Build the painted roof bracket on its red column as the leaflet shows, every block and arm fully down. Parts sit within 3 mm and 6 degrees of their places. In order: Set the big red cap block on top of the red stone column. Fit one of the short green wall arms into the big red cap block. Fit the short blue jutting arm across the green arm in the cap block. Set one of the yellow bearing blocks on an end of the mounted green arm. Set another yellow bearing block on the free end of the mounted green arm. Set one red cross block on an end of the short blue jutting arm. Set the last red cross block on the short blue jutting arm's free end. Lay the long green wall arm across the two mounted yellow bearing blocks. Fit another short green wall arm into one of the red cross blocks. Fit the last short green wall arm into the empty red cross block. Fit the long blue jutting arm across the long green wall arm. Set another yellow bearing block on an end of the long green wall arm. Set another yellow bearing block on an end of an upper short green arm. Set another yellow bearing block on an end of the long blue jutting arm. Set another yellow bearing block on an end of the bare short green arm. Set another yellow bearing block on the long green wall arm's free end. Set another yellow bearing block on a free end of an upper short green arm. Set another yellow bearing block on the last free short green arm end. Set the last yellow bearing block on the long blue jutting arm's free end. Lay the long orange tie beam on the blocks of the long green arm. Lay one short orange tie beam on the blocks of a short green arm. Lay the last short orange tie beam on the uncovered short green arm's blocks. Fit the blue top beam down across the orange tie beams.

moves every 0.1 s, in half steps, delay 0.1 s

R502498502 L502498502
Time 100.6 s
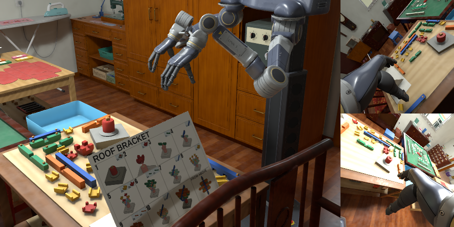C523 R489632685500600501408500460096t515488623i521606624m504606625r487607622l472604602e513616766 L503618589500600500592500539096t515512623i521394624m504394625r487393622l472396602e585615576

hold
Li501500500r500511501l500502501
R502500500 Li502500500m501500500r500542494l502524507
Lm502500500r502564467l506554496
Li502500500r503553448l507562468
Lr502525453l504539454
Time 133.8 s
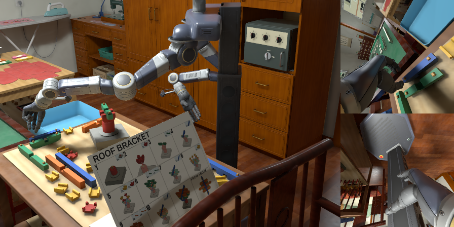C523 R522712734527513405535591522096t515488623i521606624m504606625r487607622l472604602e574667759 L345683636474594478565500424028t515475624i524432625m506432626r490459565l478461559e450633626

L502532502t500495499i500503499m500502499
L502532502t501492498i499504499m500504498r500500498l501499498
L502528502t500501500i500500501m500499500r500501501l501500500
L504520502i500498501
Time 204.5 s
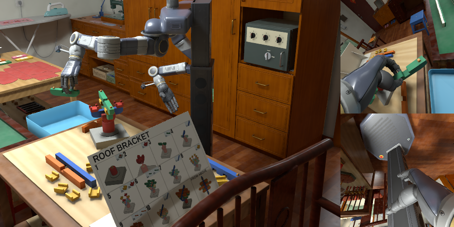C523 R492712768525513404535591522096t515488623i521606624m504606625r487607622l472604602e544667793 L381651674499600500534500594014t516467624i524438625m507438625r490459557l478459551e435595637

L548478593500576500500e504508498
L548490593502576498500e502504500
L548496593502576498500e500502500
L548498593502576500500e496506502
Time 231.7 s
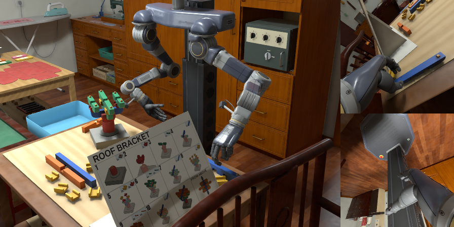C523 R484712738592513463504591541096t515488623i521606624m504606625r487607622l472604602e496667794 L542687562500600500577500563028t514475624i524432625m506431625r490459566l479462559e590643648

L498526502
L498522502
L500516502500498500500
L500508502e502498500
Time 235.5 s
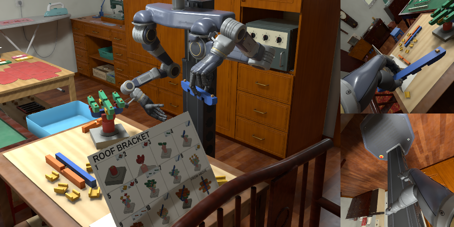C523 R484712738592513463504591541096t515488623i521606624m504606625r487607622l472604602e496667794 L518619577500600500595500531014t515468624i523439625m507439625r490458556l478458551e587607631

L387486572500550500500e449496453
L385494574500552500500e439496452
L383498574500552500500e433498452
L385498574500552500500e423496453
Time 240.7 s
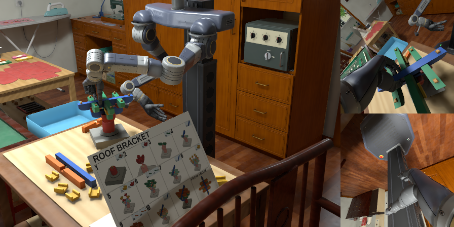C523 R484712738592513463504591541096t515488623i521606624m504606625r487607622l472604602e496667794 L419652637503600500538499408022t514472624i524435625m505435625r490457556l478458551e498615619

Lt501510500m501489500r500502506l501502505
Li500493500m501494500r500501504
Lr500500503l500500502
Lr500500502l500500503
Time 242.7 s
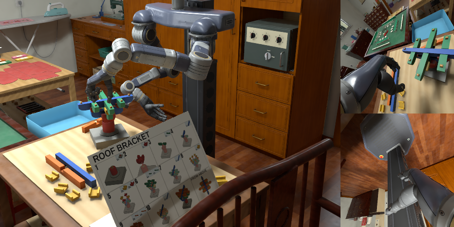C523 R484712738592513463504591541096t515488623i521606624m504606625r487607622l472604602e496667794 L430639599501600502598500480045t515483624i524423625m506423625r490460566l479461560e526608610

L529548402498426502500
L529564402498426502500e540512499
L529578402498426502500e528508500
L528584406498428500500
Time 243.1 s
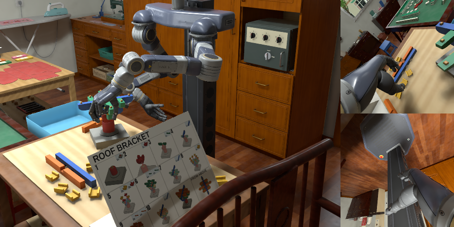C523 R484712738592513463504591541096t515488623i521606624m504606625r487607622l472604602e496667794 L435650579499600501596501529045t515483624i524423625m506423625r490460566l479461560e533610609

L526588412498432500500
L523588422496440500500
L520586435496450500500
L514578447498458500500
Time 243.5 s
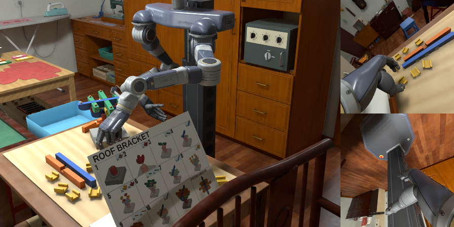C523 R484712738592513463504591541096t515488623i521606624m504606625r487607622l472604602e496667794 L441672558498600499568502573045t515483624i524423625m506423625r490460566l479461560e532616610

L511566459498466498500e466520504
L508550471498476498500e472512504
L505530482498484500500
L503516492
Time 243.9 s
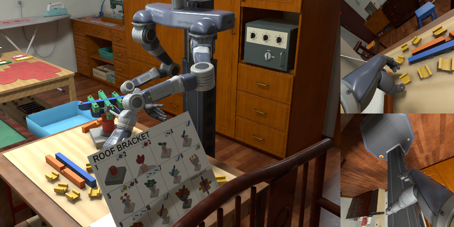C523 R484712738592513463504591541096t515488623i521606624m504606625r487607622l472604602e496667794 L443683551499600499552502585045t515483624i524423625m506423625r490460566l479461560e527620611

L502504500
hold
hold
hold
L500506504
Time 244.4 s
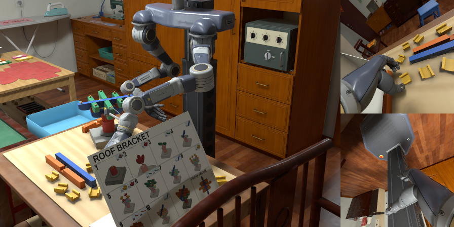C523 R484712738592513463504591541096t515488623i521606624m504606625r487607622l472604602e496667794 L444684550499600498552502586045t515483624i524423625m506423625r490460566l479461560e527620611

L500516504
L500528502
L502534502
L502532504
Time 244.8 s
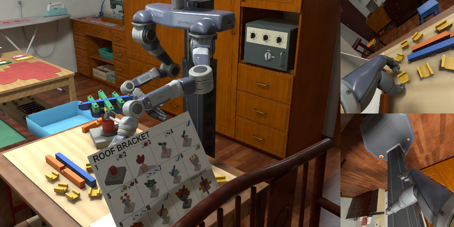C523 R484712738592513463504591541096t515488623i521606624m504606625r487607622l472604602e496667794 L444690551499600498552502586045t515483624i524423625m506423625r490460566l479461560e526624611

L500526502
L500520502
L500514502
L500508502
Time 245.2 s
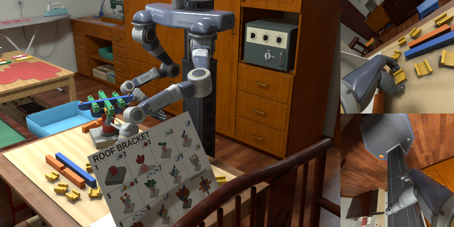C523 R484712738592513463504591541096t515488623i521606624m504606625r487607622l472604602e496667794 L444695550499600498552502586045t515483624i524423625m506423625r490460566l479461560e525626612

L500504502
hold
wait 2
Lt500495500i500505500m500505500
hold
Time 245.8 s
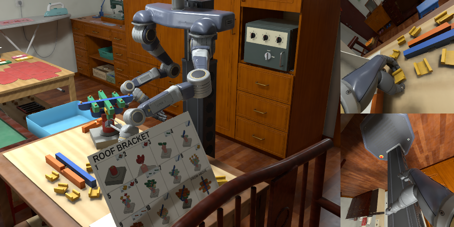C523 R484712738592513463504591541096t515488623i521606624m504606625r487607622l472604602e496667794 L444696550499600498552502586045t515483624i524423625m506423625r490460566l479461560e525627612

Lt500495500i500505500m500505500
Lt500496500i500505500m500505500
Lt500496500i500504500m500505500
Lt500501500i500505500m500505500
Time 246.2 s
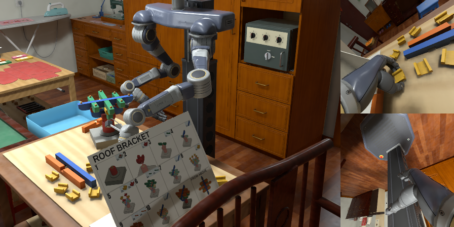C523 R484712738592513463504591541096t515488623i521606624m504606625r487607622l472604602e496667794 L444696550499600498552502586034t515478625i524429625m506430625r490460566l479461560e525627612

Lt500495499i500501500m500501499
Lt501489497i499503499m500503498r500500497l500500498
Lt501483496i499504499m500504498
Lt501485497r500500497l501500497
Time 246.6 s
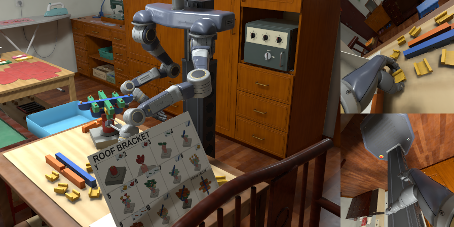C523 R484712738592513463504591541096t515488623i521606624m504606625r487607622l472604602e496667794 L444696550499600498552502586032t515477624i524430625m506430625r490460565l479461559e525627612

L502492504i499508498m500507498r500500497l501500497
L502484504r500500497
L500468506r500500497l500500498e504478494
L499450512500502500500m499507498r500500497l500500498
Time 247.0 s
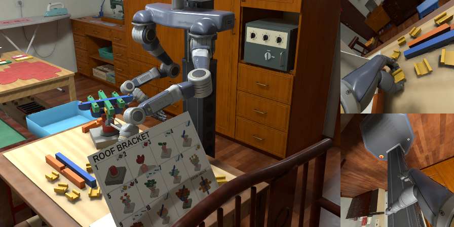C523 R484712738592513463504591541096t515488623i521606624m504606625r487607622l472604602e496667794 L444694551499600498552502586031t515477624i523430625m507430625r490460561l479461556e525626612

L498430524500506500500
L495416542500512500500i500507499r500499497l500499498
L492406559500518500500e532454492
L491404575500522498500e532446494
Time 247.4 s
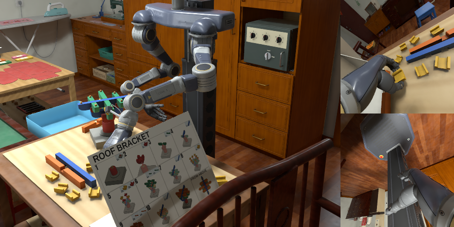C523 R484712738592513463504591541096t515488623i521606624m504606625r487607622l472604602e496667794 L443678557498600498557503582031t515477624i524430625m506431625r490459558l479460553e532616610

L486404595500526498500r500499499l500499498e528448496
L484404611502532500500e528456498
Re498500500 L484406621502536500500e520456501
L483412627502538500500r499499499l500499499e510460501
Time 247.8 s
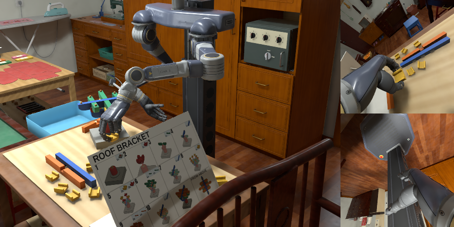C523 R484712738592513463504591541096t515488623i521606624m504606625r487607622l472604602e496667794 L440657578498600498573503568031t515477624i524430626m506431625r490458557l478459551e539605609

L482424623502536500500e500466502
L484440611500532500500e494470502
L486460593502528498500e490484501
L489478577502524500500e490490501
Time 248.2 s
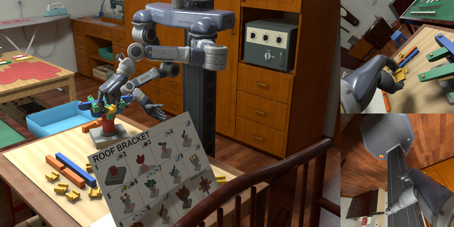C523 R484712738592513463504591541096t515488623i521606624m504606625r487607622l472604602e496667794 L436643603498600498588503548031t515477624i524430626m506431625r490458556l478458550e538599610

L492492559502518500500e492496501
L497498540502512500500
L498498524500506500500
L499502512500502500500
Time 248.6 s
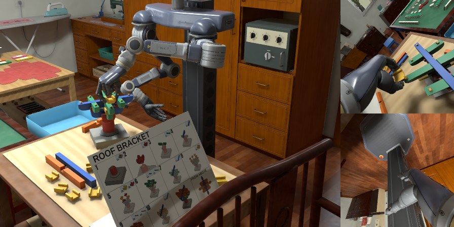C523 R484712738592513463504591541096t515488623i521606624m504606625r487607622l472604602e496667794 L435641614498600499593502537031t515477624i524430626m506431625r490458556l478458550e537599610

L500506504
L500510502
L500510502
L500508502
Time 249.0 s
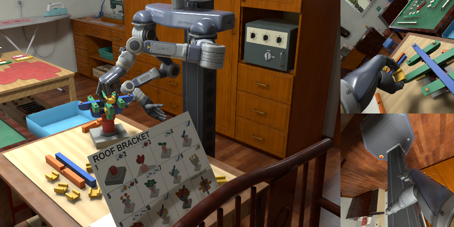C523 R484712738592513463504591541096t515488623i521606624m504606625r487607622l472604602e496667794 L435643615498600499593502537031t515477624i524430626m506431625r490458556l478458550e537600610

L502506502
hold
hold
hold
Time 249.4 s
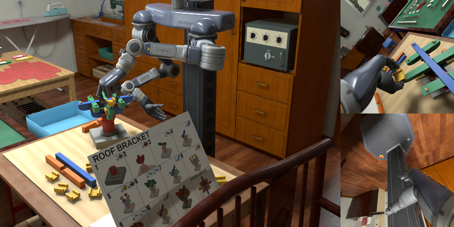C523 R484712738592513463504591541096t515488623i521606624m504606625r487607622l472604602e496667794 L435644615498600499593502537031t515477624i524430626m506431625r490458556l478458550e537600610

L500500502502502502500
L502504502504504506500
L502508502
L502512502
L500512502
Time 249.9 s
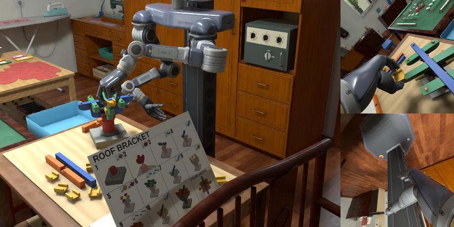C523 R484712738592513463504591541096t515488623i521606624m504606625r487607622l472604602e496667794 L435645615496600501594503535031t515477624i524430626m506431625r490458556l478458550e539603610

L500510502
L500506502
L502504502
hold
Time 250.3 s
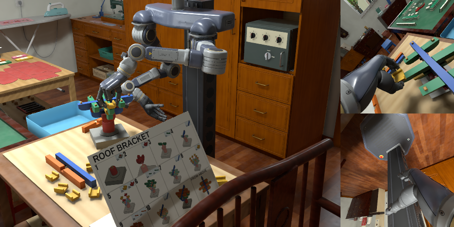C523 R484712738592513463504591541096t515488623i521606624m504606625r487607622l472604602e496667794 L435647615496600501594503535031t515477624i524430626m506431625r490458556l478458550e539604610

hold
hold
L502498504
L502498504502500500500
hold
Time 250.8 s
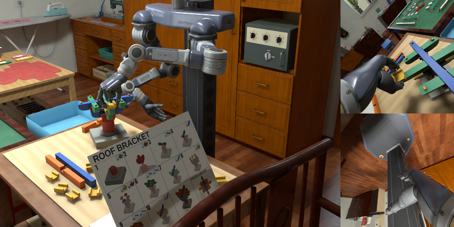C523 R484712738592513463504591541096t515488623i521606624m504606625r487607622l472604602e496667794 L435648615496600502594503535031t515477624i524430626m506431625r490458556l478458550e539604610

hold
Lt500490498i499506499m500505499r500499500
Lt500497500i500502500m500502500r500499500
Lt500501500i500499500m500499500r500501500
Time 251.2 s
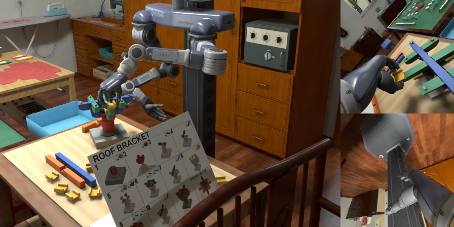C523 R484712738592513463504591541096t515488623i521606624m504606625r487607622l472604602e496667794 L435648615496600502594503535032t515477624i524430626m506430625r490457556l478458550e539605610

Lt500502500i500498500m500498500r500501500
Lt500503500i500496500m500496500
Lt500504500i500495500m500496500
Lt500504500i500495500m500495500r500500503l500502503
Lr500501503l500501503
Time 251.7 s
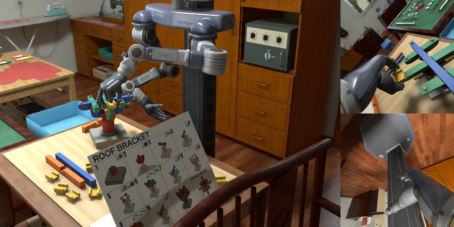C523 R484712738592513463504591541096t515488623i521606624m504606625r487607622l472604602e496667794 L435648615496600502594503535041t515481624i524426626m506426625r490458556l478458550e539605610

Lr500501507l501502506
Ll501501503
L502498502l501502503
L502492502r500500502l501501503
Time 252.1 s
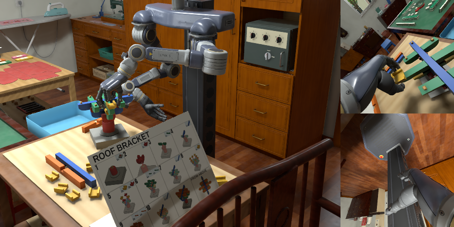C523 R484712738592513463504591541096t515488623i521606624m504606625r487607622l472604602e496667794 L435648615496600502594503535045t515483624i524423626m506423625r490459563l478461556e539605610

L502482502r500500502
L506466500500498500500r500500502e500476502
L514452495500494500500r500500502l500500501
L525436486502490500500
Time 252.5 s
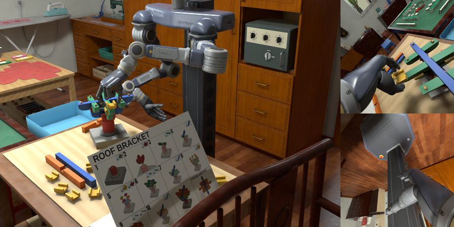C523 R484712738592513463504591541096t515488623i521606624m504606625r487607622l472604602e496667794 L436642614496600502593503536045t515483624i524423626m506423625r490459565l479461559e540600610

L539428477502488502500
L552430466504482502500e541486507
L565440457506476502500l500499501e547504507
L581456448506472504500e559508512
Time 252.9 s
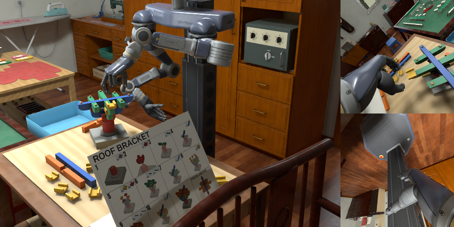C523 R484712738592513463504591541096t515488623i521606624m504606625r487607622l472604602e496667794 L445628608494600504588503547045t515483624i524423626m506423625r490459566l479462559e549598611

L592472442506468504500e578502521
L604486435506464504500e584506528
L610494430506462506500e585512534
L611498428506460506500e579518537
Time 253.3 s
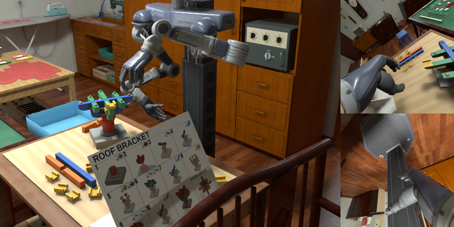C523 R484712738592513463504591541096t515488623i521606624m504606625r487607622l472604602e496667794 L466623594489599507573503568045t515483624i524423626m506423625r490459566l478461560e567600617

L611498428506460506500e571516539
L611500428507460508500e565516542
L614498430505460508500e561516544
L614498430505460508500e551518541
